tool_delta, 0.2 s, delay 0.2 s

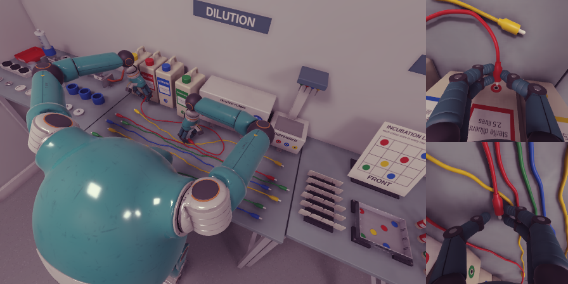R -57 766 666, -11 99 6, -74 -4 -67, 23, tips 0 -20 145, 12 20 146, -12 19 147. L -308 724 897, 18 98 10, -91 13 40, 8, tips 0 14 144, 12 -12 146, -12 -11 146. Base. Camera 784, 6 76 64, 100 -8 0

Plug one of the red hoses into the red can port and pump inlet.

R501500501500500500501t500499501i500500501m500500500 L500500500500500500492t500471483i500525487m500523489 B500500500
